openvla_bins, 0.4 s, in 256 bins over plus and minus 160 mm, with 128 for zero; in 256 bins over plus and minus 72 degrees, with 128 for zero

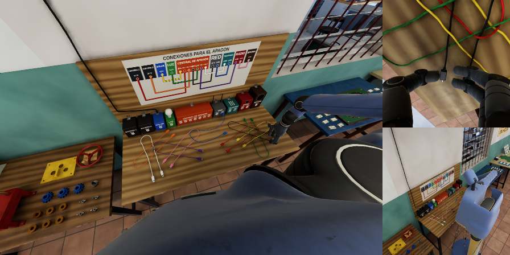R 613 84 981, 2 59 81, 33 -77 55, 24, tips 0 -24 158, 15 23 160, -15 22 160. Base. Head -20 54. Camera 884, -1 -58 -81

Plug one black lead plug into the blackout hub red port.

130 144 143 128 127 127 42 128 128 128 128 128 128 128 128 128 128 128 128 128 128
